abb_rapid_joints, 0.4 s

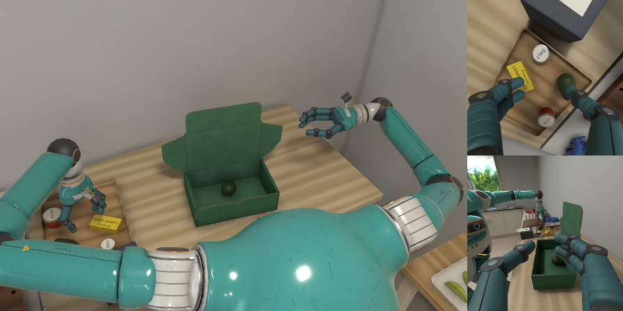R joints 40 62 -7 88 145 -79 19, 471 -230 272, 0 100 -8, 100 0 -1, 30, tips 0 -24 145, 12 22 146, -12 23 147. L joints 57 92 -43 105 95 -87 -22, 425 421 123, 0 -1 -100, -62 78 0, 66, tips 0 42 146, 12 -41 147, -12 -41 147. Torso joints 461. Base. Camera -389 269 1028, 71 -23 -67, -28 -96 3
T_ROB_R: MoveAbsJ [40.2,62.1,-7.2,87.6,145.3,-78.8,19.1], vmax, fine, tool0;
T_ROB_R: g_MoveTo 29.5;
T_ROB_R: Set_thumb [0.0,-24.0,145.3];
T_ROB_R: Set_index [11.5,22.4,146.3];
T_ROB_R: Set_middle [-11.5,22.9,146.7];
T_ROB_L: MoveAbsJ [57.4,91.8,-42.7,105.0,95.1,-86.9,-22.1], vmax, fine, tool0;
T_ROB_L: g_MoveTo 65.7;
T_ROB_L: Set_thumb [0.0,41.7,145.7];
T_ROB_L: Set_index [11.5,-40.9,146.7];
T_ROB_L: Set_middle [-11.5,-41.1,146.6];
Set_torso [461.2];
Set_base [0.0,0.0,0.0];

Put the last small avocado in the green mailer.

T_ROB_R: MoveAbsJ [40.3,62.2,-7.3,87.6,145.3,-78.8,19.2], vmax, fine, tool0;
T_ROB_R: g_MoveTo 29.8;
T_ROB_R: Set_thumb [0.0,-23.9,145.3];
T_ROB_R: Set_index [11.5,22.7,146.4];
T_ROB_R: Set_middle [-11.5,22.8,146.2];
T_ROB_L: MoveAbsJ [51.5,98.7,-42.1,99.1,99.1,-82.5,-23.8], vmax, fine, tool0;
T_ROB_L: g_MoveTo 66.3;
T_ROB_L: Set_thumb [0.0,42.1,145.7];
T_ROB_L: Set_index [11.5,-41.5,146.7];
Set_base [0.0,-0.1,0.0];
